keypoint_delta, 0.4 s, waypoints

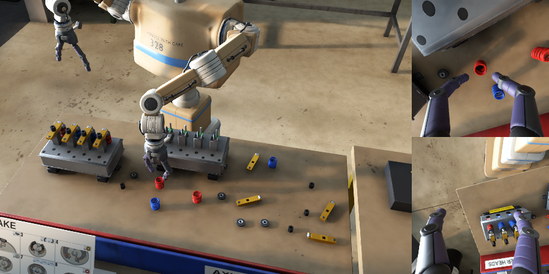R -507 844 1320, 0 100 0, 88 0 -48, 126, tips 0 -74 146, 0 74 147. L -163 1066 952, 0 100 0, 81 0 -59, 44, tips 0 31 146, 0 -30 146. Base. Camera 1142, 0 68 73, 100 -1 0

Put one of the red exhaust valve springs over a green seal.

R500500500t500500500i500500500 L500543501504500496497501502t500500500i500500500 B500500500
